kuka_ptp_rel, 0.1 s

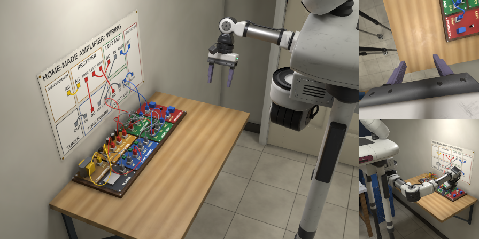R joints 100 92 -83 102 113 -95 -85, 572 -304 170, 1 34 -94, 100 -1 0, 70. Torso joints 680. Base. Camera 129 948 959, 36 -72 -59, -90 -43 -3

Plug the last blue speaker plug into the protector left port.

PTP_REL {A1 0.24, A2 0.06, A3 -0.19, A4 0.19, A5 0.04, A6 0.19, A7 -0.13}
SET_torso({t1 0.9})
